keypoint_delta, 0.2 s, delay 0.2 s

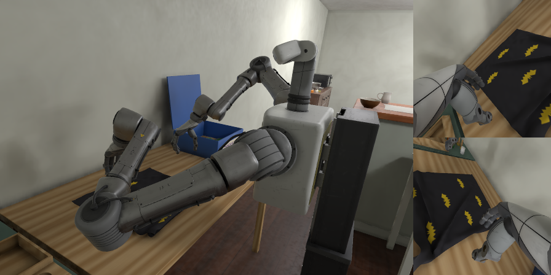R -63 464 1232, 17 99 0, -98 17 -3, 65, tips 12 10 134, 25 92 136, 6 92 135, -11 92 132. L -270 459 900, 14 98 -14, 70 -19 -68, 65, tips 12 -11 134, 24 -92 135, 6 -92 135, -11 -93 131. Base. Camera 1426, 2 31 95, 100 -7 0

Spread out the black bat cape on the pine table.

R466489521508495476502501510t500500500i500501499m500500500 L483491520497500500505500495t500499500i500501500m500500500r500500500
